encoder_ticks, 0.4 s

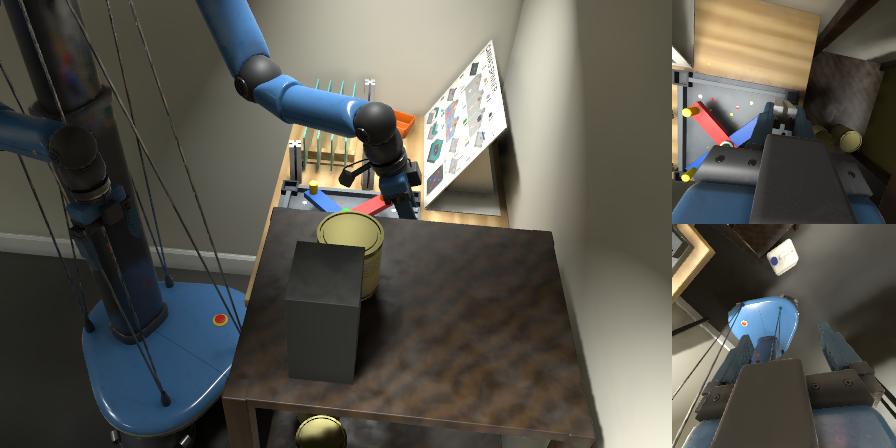R joints 0 -39 142 0 -95 0, 233 -215 190, 14 0 -99, 0 -100 0, 94. L joints -11 29 76 -13 -87 36, 668 157 220, 33 17 -93, 45 -89 0, 29. Torso joints 818. Base. Camera 1025 -688 1043, -39 62 -69, 84 55 2
2045,1608,3658,2047,972,2049,94,1927,2375,2915,1897,1053,2459,29,818,0,0,2048

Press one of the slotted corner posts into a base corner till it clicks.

2044,1607,3659,2047,972,2050,94,1910,2449,2667,1882,1221,2518,19,818,0,0,2048
